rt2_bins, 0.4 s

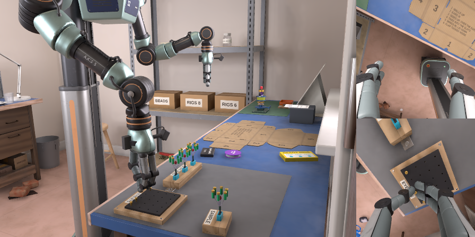R 235 -559 53, 0 0 -100, 67 -74 0, 0, tips 0 -9 145, 12 6 146, -12 8 146. L 420 312 209, 0 0 -100, 0 -100 0, 126, tips 0 75 145, 12 -74 147, -12 -74 147. Base. Camera 383 -1301 389, -7 97 -22, 100 6 -3

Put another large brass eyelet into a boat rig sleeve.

0 148 156 165 128 128 135 255 128 128 128 128 128 128 128 128 128 128 128 128 128 128 128 0 128 128 128 128 128 128 128 128 128 128 128 128
